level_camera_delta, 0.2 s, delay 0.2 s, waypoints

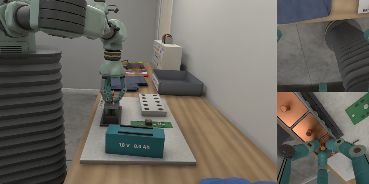R -84 271 747, 0 100 0, 42 0 -91, 13, tips 0 -15 146, 13 8 147, -12 6 147. L -212 48 1219, 0 100 0, 47 0 -88, 142, tips 0 82 147, 71 -41 147, -71 -41 147. Base. Camera 379, 2 30 95, 100 -6 0

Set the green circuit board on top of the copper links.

R500480500500500500502t500499500i500500500m498502500 L500500500500500500500 B500500500
